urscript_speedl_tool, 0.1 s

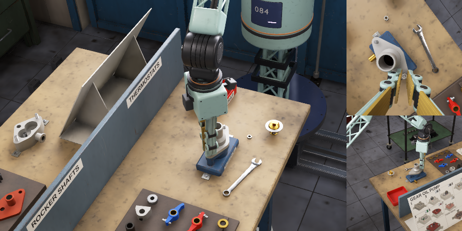R -1 1196 1136, 0 100 0, 28 0 -96, 12. Camera 1296, -6 68 73, 100 9 0

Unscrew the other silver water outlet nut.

speedl(in_tool([-0.001, -0.001, 0.000, -0.01, 0.03, -1.58]), a=5)
rq_move(244)
